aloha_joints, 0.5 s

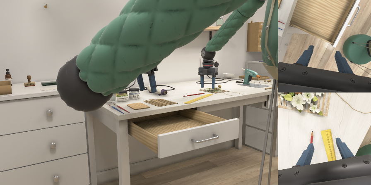R joints 15 97 -66 65 124 -50 -112, 350 -1088 807, 0 0 -100, -93 37 0, 62. L joints 56 -9 -77 87 61 -94 147, 547 -414 901, -11 -19 -98, -85 53 0, 60. Torso joints 740. Camera 252 575 1073, 31 -93 -18, -95 -31 -4
[0.984, -0.160, -1.335, 1.527, 1.069, -1.637, 2.561, 0.55, 0.268, 1.697, -1.146, 1.126, 2.171, -0.871, -1.953, 0.56, 0.740]

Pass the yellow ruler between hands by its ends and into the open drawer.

[0.984, -0.160, -1.335, 1.527, 1.069, -1.637, 2.561, 0.55, 0.250, 1.647, -1.171, 1.090, 2.195, -0.821, -1.970, 0.45, 0.740]
